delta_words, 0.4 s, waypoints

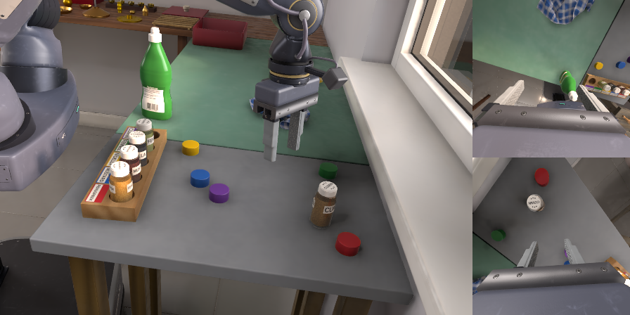R 107 333 594, 5 100 -6, -71 -1 -71, 54. L -99 148 1034, 0 100 0, 13 0 -99, 110. Base. Camera 1259, 4 52 86, 100 -8 0

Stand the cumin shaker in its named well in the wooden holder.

R right 75 down 15 near 38 tipnear 1 ccw 2 tipright 1 B500500500
